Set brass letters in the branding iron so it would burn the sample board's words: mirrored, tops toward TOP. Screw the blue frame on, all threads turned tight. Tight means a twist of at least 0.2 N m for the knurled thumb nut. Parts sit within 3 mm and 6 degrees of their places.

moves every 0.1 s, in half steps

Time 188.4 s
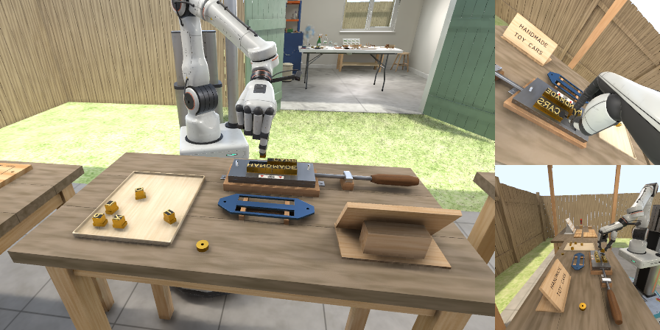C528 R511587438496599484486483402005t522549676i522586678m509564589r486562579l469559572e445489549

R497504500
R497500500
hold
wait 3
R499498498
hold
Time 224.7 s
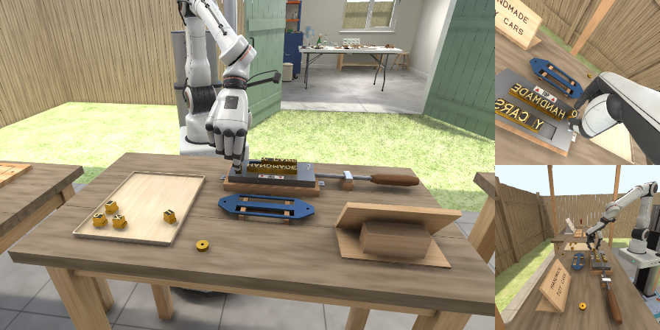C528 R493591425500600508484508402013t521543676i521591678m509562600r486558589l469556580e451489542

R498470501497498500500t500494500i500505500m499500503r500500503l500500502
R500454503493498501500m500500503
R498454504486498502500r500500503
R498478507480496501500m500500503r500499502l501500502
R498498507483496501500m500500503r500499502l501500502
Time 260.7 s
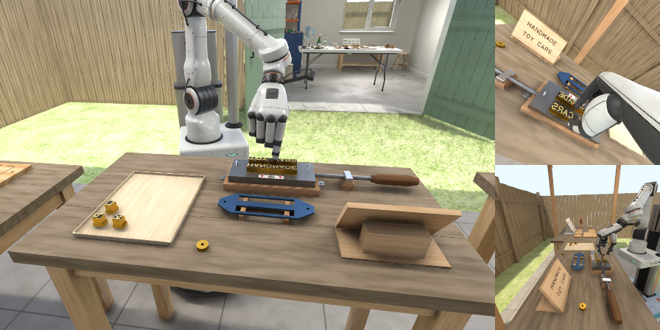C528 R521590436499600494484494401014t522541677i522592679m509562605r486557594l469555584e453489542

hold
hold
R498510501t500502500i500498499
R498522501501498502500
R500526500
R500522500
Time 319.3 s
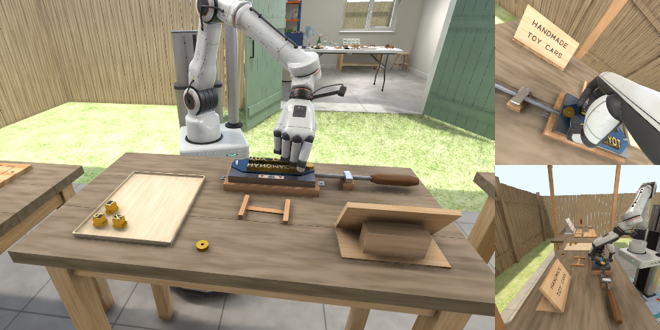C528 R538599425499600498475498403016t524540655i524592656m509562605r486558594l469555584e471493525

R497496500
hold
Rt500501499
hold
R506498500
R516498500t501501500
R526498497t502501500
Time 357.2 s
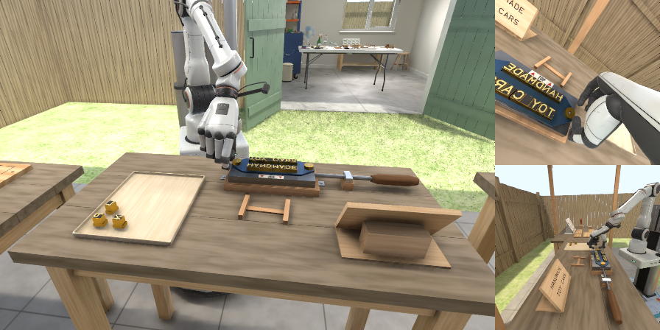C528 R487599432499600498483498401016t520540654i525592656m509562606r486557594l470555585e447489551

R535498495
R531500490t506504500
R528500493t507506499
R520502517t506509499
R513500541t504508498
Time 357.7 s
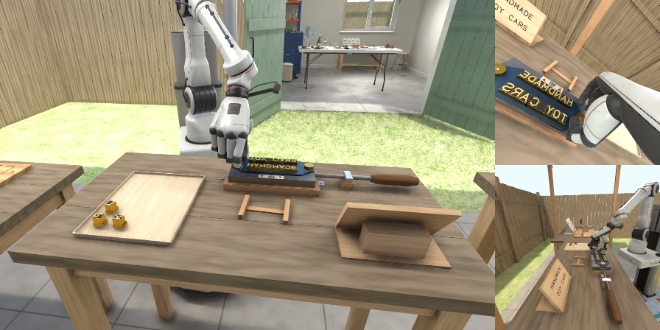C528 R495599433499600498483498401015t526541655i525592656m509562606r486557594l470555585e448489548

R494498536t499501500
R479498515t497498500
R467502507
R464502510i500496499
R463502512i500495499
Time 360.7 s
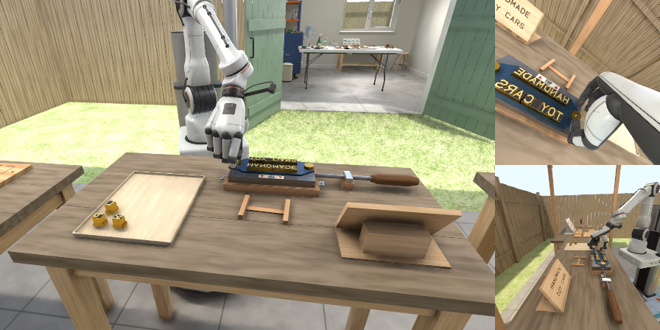C528 R492599432500600498483498401021t522535655i525592656m509562606r486557594l470555584e448489548

R521502519t505509499
R512500542t503508499
R494498536t499501500
R479498515t498498500
R467500507
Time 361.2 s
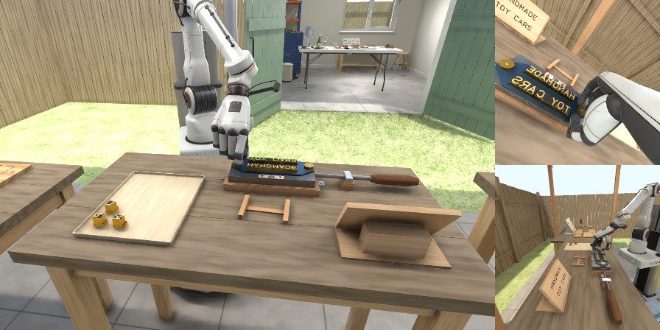C528 R494599437500600497484497401014t526543654i525595657m509562606r486557594l470555585e445489552

R461502509
R462502514t499499500i499495499
R465504511i500494499
R475502479
R485500450i500498499
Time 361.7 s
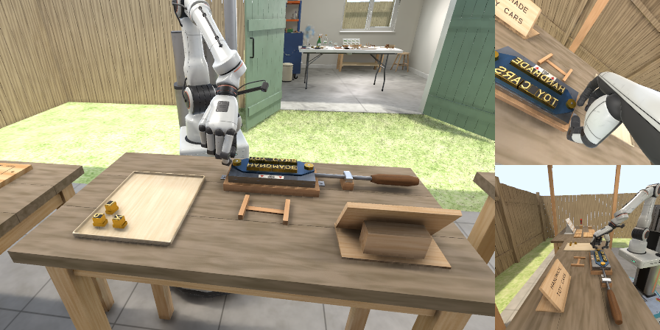C528 R485599437500600497483497401015t524541654i524591656m509561605r486557594l470555584e445490555

R505500459i500501500
R522498486
R531498497
R533498496t505501500
R535498492t509502500
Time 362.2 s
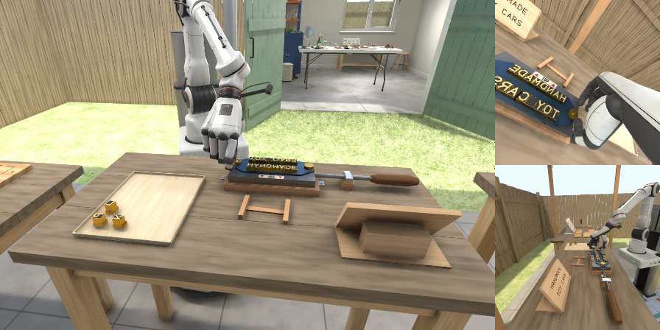C528 R489599432499600498483498401018t516537655i525592656m509562606r486557594l470555585e448489549

R536498493t512504500
R527500517t510508499
R513500541t505508498
R494498536t499502499
R477498516t496499500
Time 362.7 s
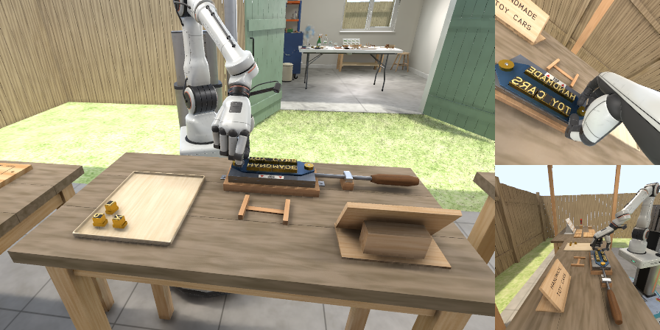C528 R495599437500600497484497401013t529543654i525594657m509562606r486557594l470555584e446489551

R467502507
R463502505i499497499
R476504496i499495499
R497506484
R504504486i500496499
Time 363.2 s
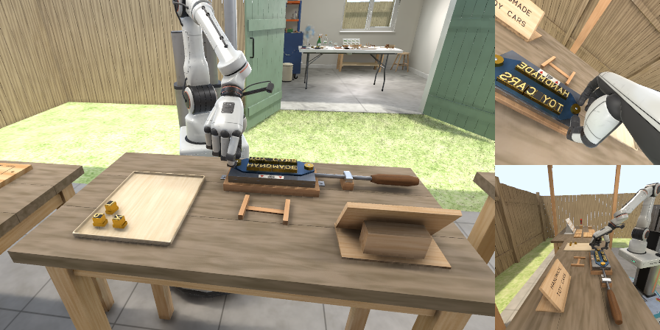C528 R490599436500600498483498401015t525541654i524593657m509562605r486557594l470555584e446489552

R502500493
Ri500499500
Ri500501500
R498498501500498500500t500499500
R501500502500480500500t499500500
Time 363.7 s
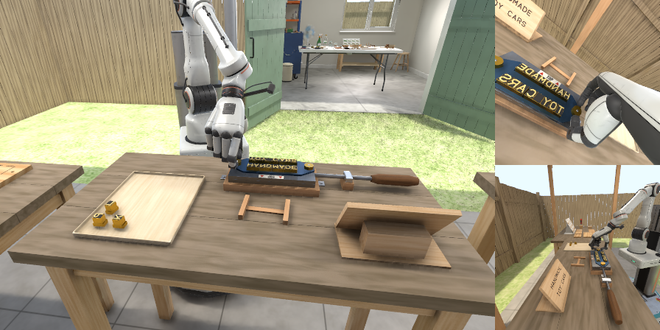C528 R491599435500600498486498401015t525541654i525592656m509562606r486557594l470555584e446489551

R503502500502462499500
R502500499500458497500t500501500
R500498500499462498500
R498500501499470498500i500499501
R498500501499472498500
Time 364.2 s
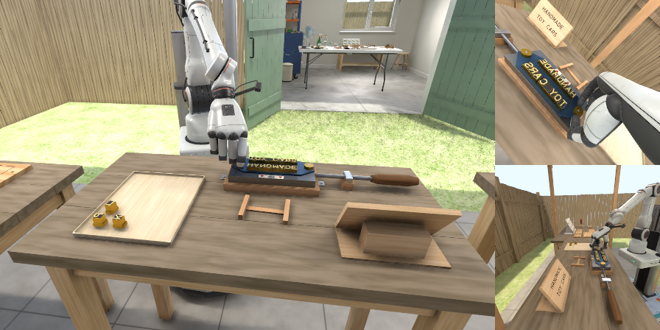C528 R491600435501600498520498402014t524542654i525592656m509562606r486557594l470555584e446489554

R500498500500472500500
R500500500500474500500
R499500498499482498500t500504500i500495500
hold
R498500501502502499500t500504500i501495500
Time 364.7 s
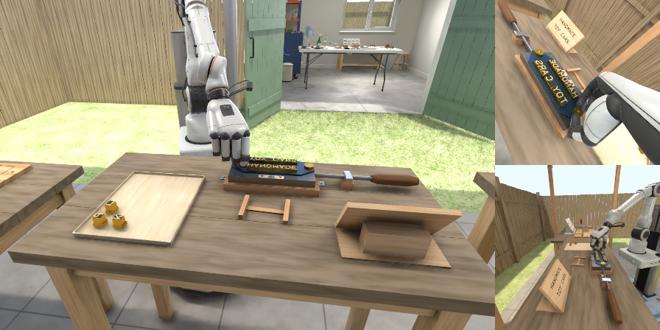C528 R491600435501600498535497406010t524544655i525589657m509561605r486557594l470555584e447489554

R498500501502506499500t500499500i500499499
R498502501500512500500t501507496i502490495m500500497r499500497l500500498
R500502503500520500500t502516492i503483491m500499495r500500496l500500496
R498500501500524500500t503522490i504478488r500500496l501500496
R498498501500526500500t503520491i504479489m500500495r500500496l501501496
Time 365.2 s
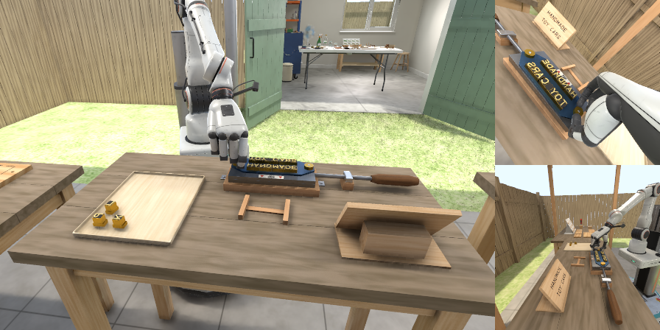C528 R492600435501600498520498402007t523546653i525588656m509561601r486557590l470556581e447489554

R498498501501528502500t504521491i504477489m500500495r500500496l501501496
R496498501501530502500r500500496
R496500501498532501500m500500496r500501496l500501497
R494500502498542501500t506522490m500500496r500501496l500501497
R494500502501554502500
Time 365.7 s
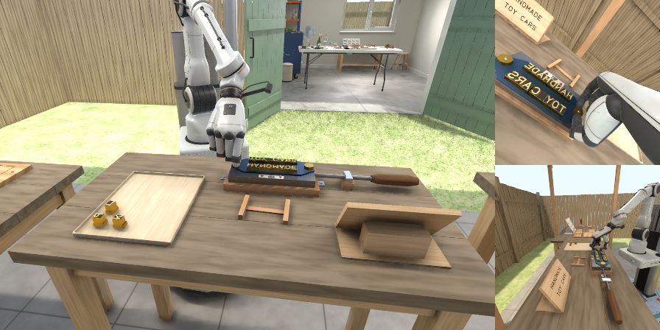C528 R492600435500600498488498401007t521546654i525587657m509561594r486558584l470557575e446489552

R494500502501562502500t507522489m500501496r499501496l500501497
R494500502500574500500
R494500502500576500500
R497500503501550502500i504479488m500502498r500502498l500501499
R495500504
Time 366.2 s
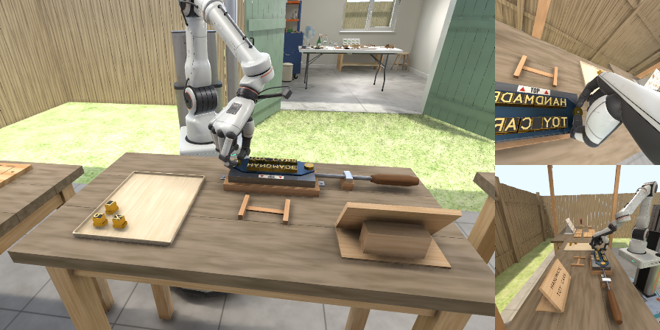C528 R491600435499600498439498421008t520546654i527586657m509563590r486559580l469559573e453489540

hold
Rt509522489r499502499
Rt507516493i501484492r500501500
R496500501500500500500t502505498i500495498r500499500
R496500501500498500500t500499500i500501500r500499500
R497500503500496500500t500498500i500502500
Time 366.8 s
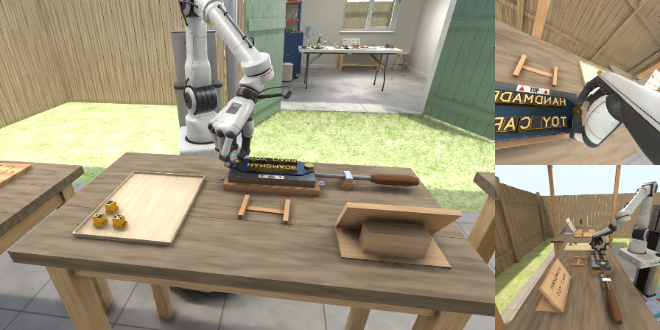C528 R491599435499600498440498420010t520545654i528587657m509564589r486560580l469559572e453489540

R497502503500486500500t500498500i500503500
R497502500500454500500t500498500i500502500
R497500500500426500500t500497500i500503500
R498498501499428498500t500497500i500504501
R498498501500442497500
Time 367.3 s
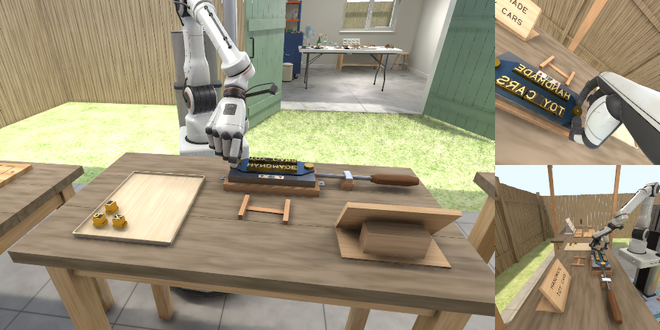C528 R491600435499600498485498401016t520541654i528591657m509564589r486560580l469559572e447489550

R500500500500452497500t500501500
R500500500499458498500t500501500
R500500500499464498500
R500500500499470498500i499501501
R498500501499474498500
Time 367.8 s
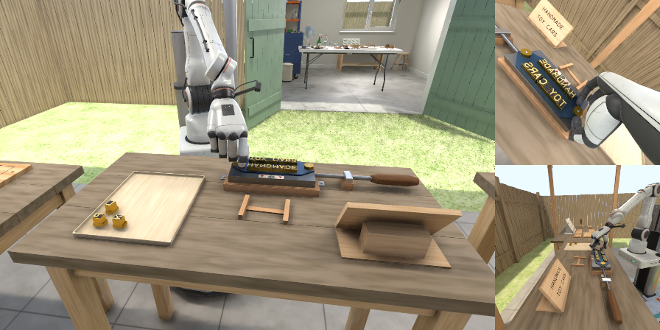C528 R491600435500600498520498402015t520541654i527592657m509564589r486560580l469559572e446489554

R498500501499474498500
R500500500502472499500t504500500i499500500m500499504r501499503l500499503
R500500500502480499500t504505500i498495499m500498516r500497514l501496512
R500500500500494500500m500498516
R498500501500502500500i499495500r499499510
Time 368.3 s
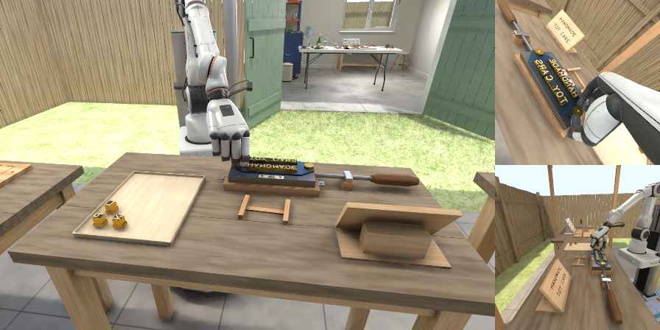C528 R491600435501600498535498406009t524545654i525589656m509561604r486556592l470555583e447489554

R500498500499504498500t500498500i499500500
R498500501500512500500t501507497i501491496m500500498r500501498l501501499
R498500501500520500500t502516492i503483491m500499495r500500496l501501496
R498500501500526500500t503521490i505478488r500500496
R498500501500528500500m500500495r500500496l501501496
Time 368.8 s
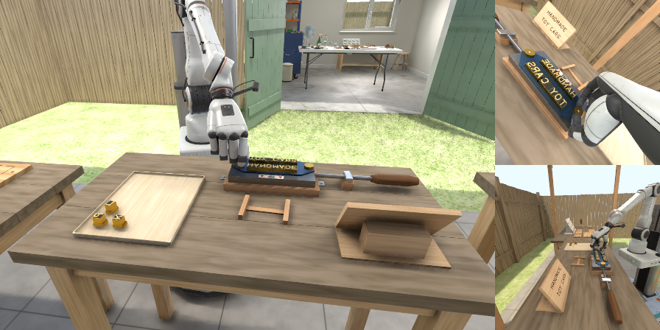C528 R491600435501600498520498402007t524546654i527588656m509561601r486557590l470556581e447489554

R497500500500528500500t504521491i504478489m500500495r500500496l501501497
R498500501500528500500r500501496l501501497
R501500502501530502500m500500496r500501496l500501497
R501500502501540502500t504521490m500500496r500501496l500501497
R498500501500550500500
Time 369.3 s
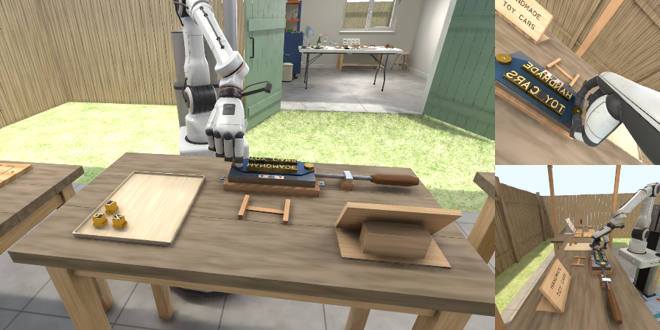C528 R491600435500600498487498401005t521547654i532586656m509561594r486558584l470558576e446489552

R496500501498558501500t507521490m500501496r500501496l500501497
R496500501501570502500
R496500501501576502500t511521490i497479488r499501497l500501497
R494500502501552502500t512521489m500502498r499502498
R490502503503522503500
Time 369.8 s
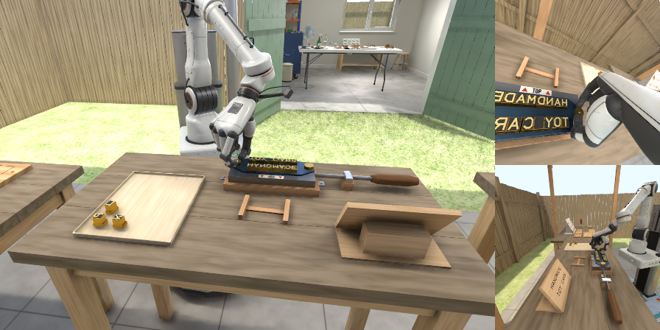C528 R492599435499600497440497420008t521546654i525587657m509563590r486560580l469559572e453489541

Rt508522490r500502499
hold
Rt502517492i503484491
R494504502502498499500t501506498i501494498
R494504502502496499500t500499500i500501500r500499500
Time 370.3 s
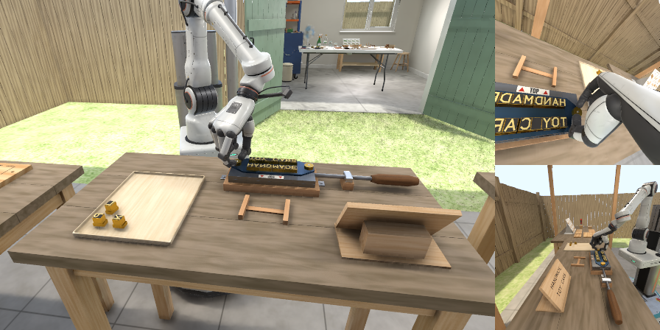C528 R491599435499600498440498420009t523545654i525586657m509564589r486561579l469559572e453489540

R494504502500496500500t500498500
R495504504500488500500t500498500i500503500
R498504501502456499500t500498500i500503500
R500502500502426499500t500497500i500504500
R500500503499426498500t500496500i499504500
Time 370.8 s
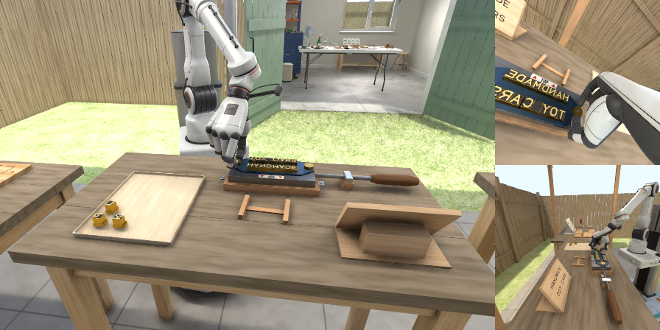C528 R491600435499600499474499403014t523541654i525590656m509564589r486560579l469559572e448489547

R500500503499440498500i499503501
R501500502499450498500t499500500i499502501
R500500500499456498500t500501500
R500500500499464498500t500502500
R500500500500472497500
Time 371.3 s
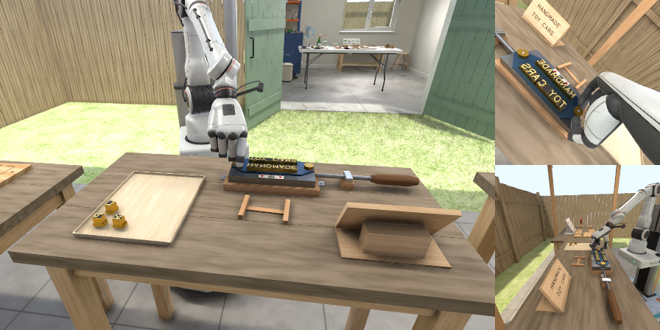C528 R492600435500600498516498401016t523540654i524592656m509564589r486560579l469559572e446489554

R498500501500474497500
R498500501499472498500l499500500
R500500500500472500500t502500500i500499500m500498508r500498506l500498506
R499500498500482500500t502504500i501495500m500498516r500498514l501496513
Rm500499515
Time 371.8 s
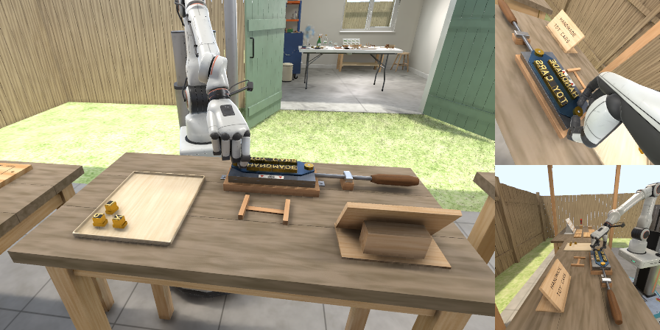C528 R491600435501600498536498407012t524543654i525590657m509561600r486557589l469556581e447489554

R498500501502504499500t500504500i500495500
R500500503502506499500t500503500i499500500
R500500503500512500500t500503498i501494497m500500499l501500499
R498500501500520500500t502512494i503486493m500500496r500500496l501501496
R498500501500526500500t502519490i504478488m500500495
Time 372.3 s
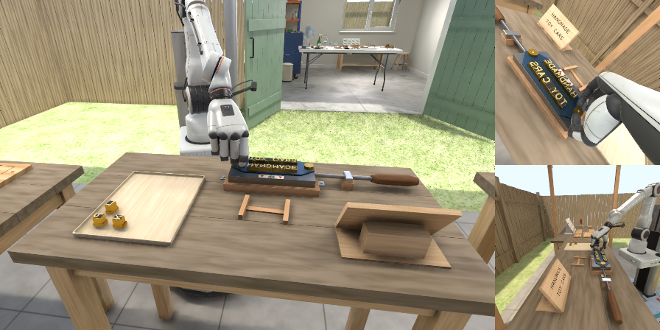C528 R492600435501600498524498403008t524546653i525588656m509562602r486558591l470556582e447489554

R498500501500528500500t502519491i504478488m500500495r500500496l501501496
R497500500498528501500t503521491i504477488m500500495r500500496l501501496
R496500501498528501500t505521491m500500496r500500496
R496500501501534502500m500500496r500501496l500501497
R496500501501544502500m500500496r499501496l500501497
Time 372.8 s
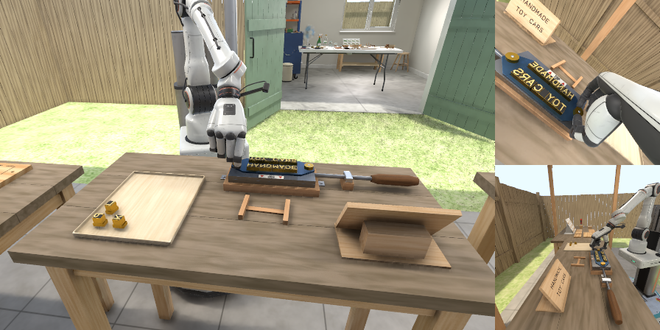C528 R492600435500600498496498400007t520546654i525587656m509562595r486558585l470557577e446489553

R493500501500554500500
R493500501500564500500t509521490m500500496r499501496l500501497
R494500502501576502500
R493500504500576503500m500501497r500501497l500501497
R493502504500548503500
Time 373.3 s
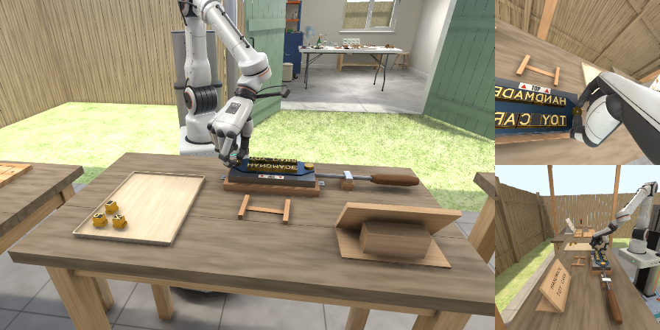C528 R491599435499600497441497419008t520545654i525586656m509563590r486559580l469559573e452489542

R498502501t509522489i504480489m500502498r500502498
hold
hold
R498502501502500499500t506515494i502487494
R498502501502498499500t502504499i501497499r500499500
R498502501500496500500t500499500i500501500m500499501
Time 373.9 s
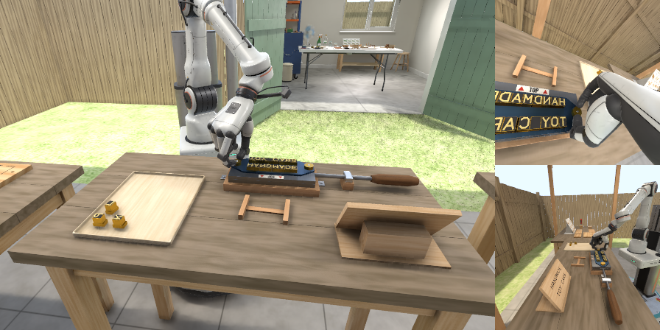C528 R491599435499600498441498420009t520545654i525586656m509564589r486560579l469559572e453489541

R498502501500490500500t500498500
R500504500500458500500t500497500i499502500
R500502500500426500500t500497500i499502500
R498500501500426500500t500497500i499503500
R500498503499440498500i500502500
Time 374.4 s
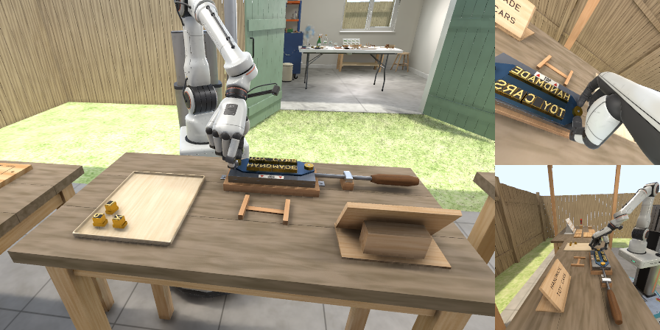C528 R491600435499600499480498402013t519542654i525589656m509563590r486559579l469559572e447489549

R501498502499452498500
R498498501499458498500
R498498501499466498500
R498498501499470498500
R500498500500472497500
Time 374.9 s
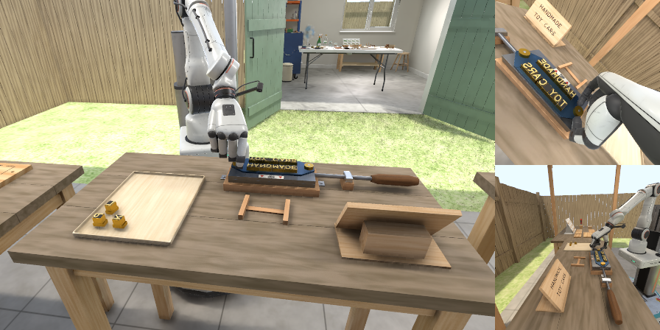C528 R491600435500600498518498402016t519540654i525591656m509563590r486559579l469559572e446489554

R499498498500474497500t500501500
R499498498499474498500t505503500i500501500m500499503r500499503l500499503
R500498500499480498500t505507500m500499516r500498514l501496513
R500498500499494498500t504505500
Rr500499510
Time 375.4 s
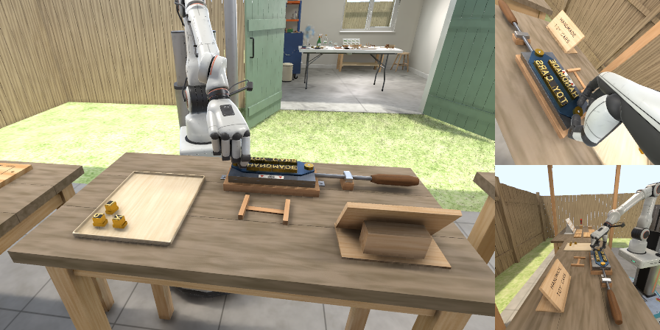C528 R491600435501600498535498406011t524545655i525592656m509562603r486557591l470555582e447489554

R498500501500504500500t501500499i500498500m500500502l501500502
R498500501500512500500t501507497i501491497m500500497r500500498l501501497
R500500500502520499500t502515493i503483493m500499495r500500496
R500500500500526500500t503520491i504480490r500500496l501500496
R498500501501528502500m500500495r500500496l501501496
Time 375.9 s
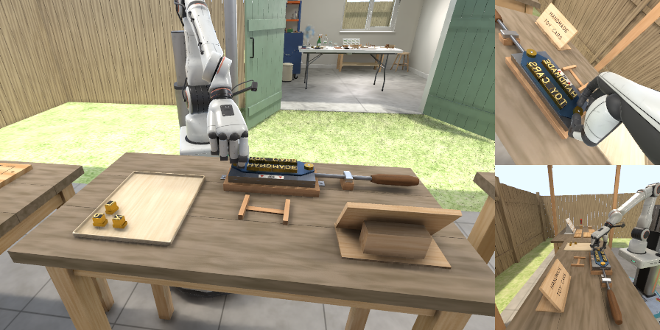C528 R491600435501600498522498402007t523546653i526588655m509561601r486557590l470556581e447489554

R498500501501528502500t504522490i503480490m500500495r500500496
R497500500500528500500r500500496l501501497
R497500500500532500500m500500496r500501496l500500497
R494500500501544502500m500500496r500501496l500500497
R492500499501554502500t509522489m500500496r499501496l500501497
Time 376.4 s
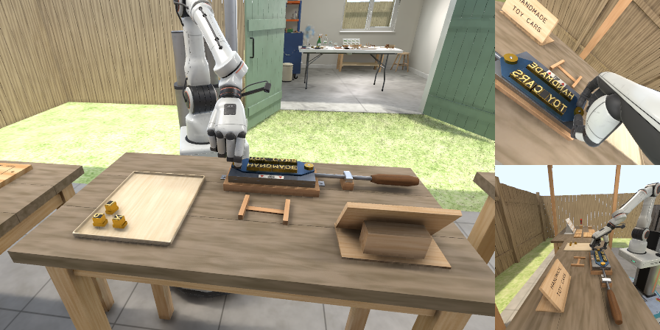C528 R492600435501600498493498400007t518547654i526588656m509562594r486558584l470557576e446489552

R490500501500562500500m500501496r499501497l500501497
R487500500501574502500
R484500503501578502500t512522489m500502498r500502498l500501498
R482500507501552502500t509522490i503481489m500502498
hold
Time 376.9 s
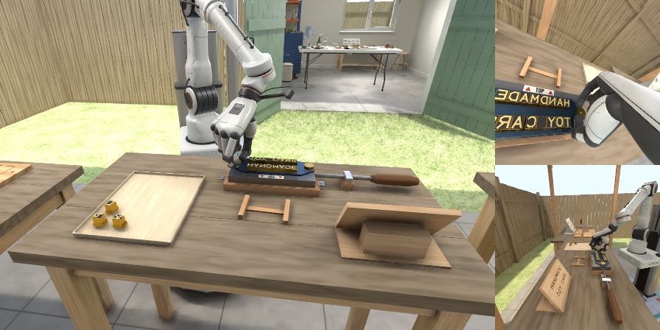C528 R493600434499600498442497419007t517546654i527586656m509564590r486559580l469559573e453489540

Rt510522489r499502499l500501499
hold
Rt506516493i499487493
Rt501505498i499496498r500499500l500499500
Rt500499500i500501500r501499501
Rt500498500i500502500l501499501
Rt500498500i500503500
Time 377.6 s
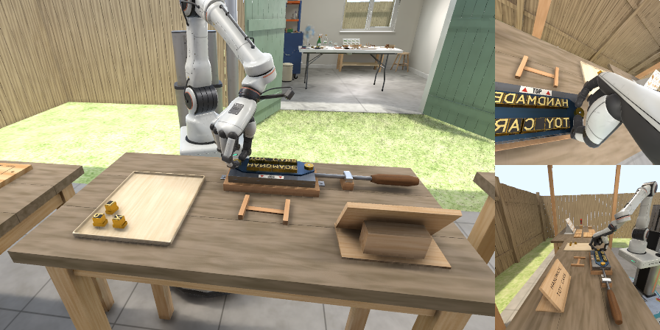C528 R492600435498600498439498420010t519544655i529586656m509564589r486560580l468559572e453489540

Rt499498500i500503500
Rt501494501i499507500m500499503r500499502l500499502
Rt504493501i497507500m500498509r500498506
Rt505496500m500497510l501498507
Rt505498499i497501500m500498511l501499505
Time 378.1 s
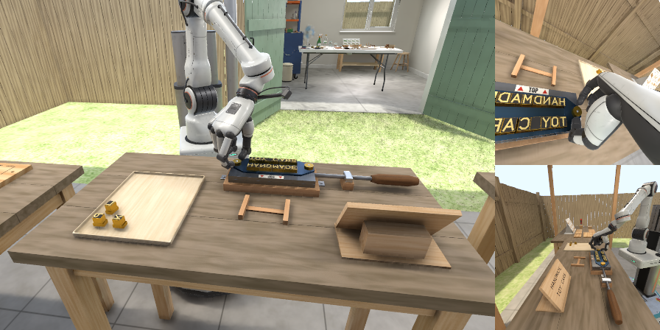C528 R491600435499600498439498421019t521538655i526594656m509562596r487558585l469557576e453489540

Rt504500499i498500500m500500508r500497505
Rt501501500r500498505l500500502
R498496501m499501503l500500502
R497484500r499500502l500500502
R497466500t499497500i499504500r499501502l500500502
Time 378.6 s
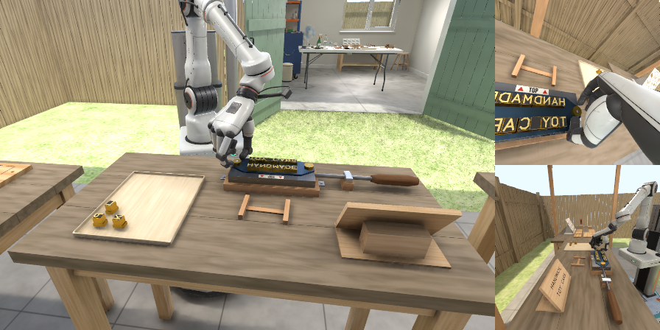C528 R491598435499600498439498421019t524538655i525594656m509562605r486556591l469556581e453489541

R497444500t498491504i498509504l500500502
R493428501t496487513i497514515r500501502l501500502
R483420504t498486520i498509518
R473420505l501499501
R470426504i500504506l500499501
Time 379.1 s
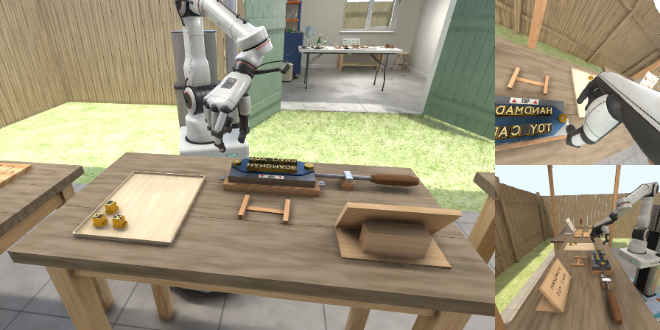C528 R488580435499600498439498421042t521522674i521608674m508562605r486557594l470556583e447489548

R474438503t501499501l500499501
R481458503t500499500i500503501
R487476500t500500499
R493490501
Rt500499500
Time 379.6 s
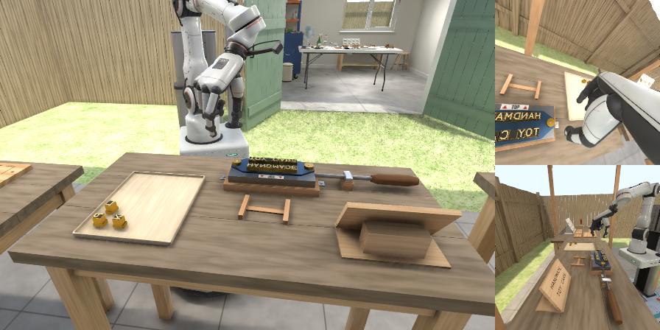C528 R483570436499600498439498421044t521521675i521612676m508562605r486557594l470555584e445489553

R500500500t500499501
hold
hold
hold
hold
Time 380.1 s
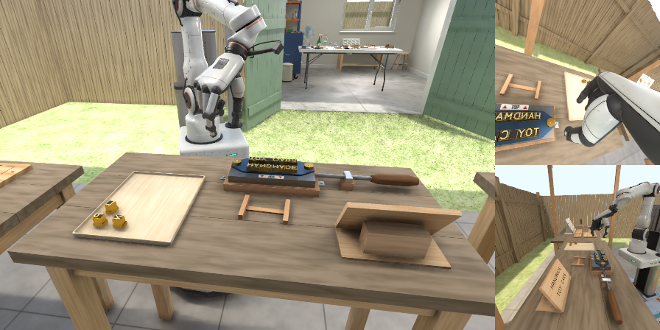C528 R483570436499600498439498421045t521520676i521612676m508562605r486557594l470555584e445489552

hold
hold
hold
hold
hold
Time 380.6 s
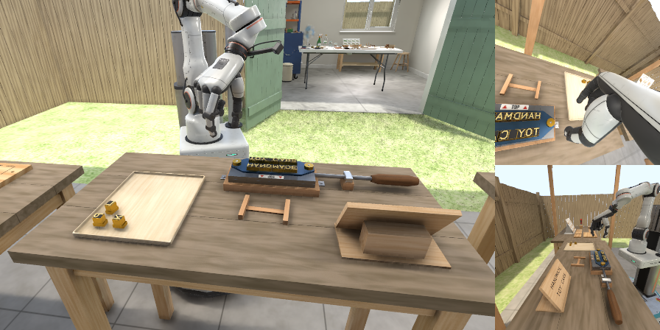C528 R483570436499600498439498421045t521520676i521612676m508562605r486557594l470555584e445489552

done
